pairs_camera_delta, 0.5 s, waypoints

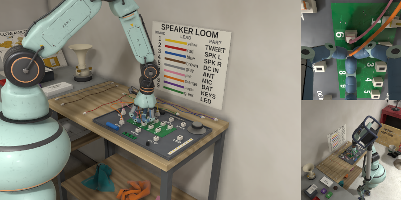R -34 95 1261, -12 87 47, 95 -4 32, 5, tips 0 -15 134, 13 5 133, -3 2 126. Base. Camera 603, 2 -92 -39

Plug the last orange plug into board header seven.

position x=+7 y=-1 z=-7 rotation rx=-8.1 ry=+3.2 rz=-8.2 grip=-5 thumb thumb_x=+0 thumb_y=+13 thumb_z=-9 index index_x=-15 index_y=-7 index_z=-12 middle middle_x=+3 middle_y=-3 middle_z=-3 | base forward=+0 left=+0 turn_left=+0.0
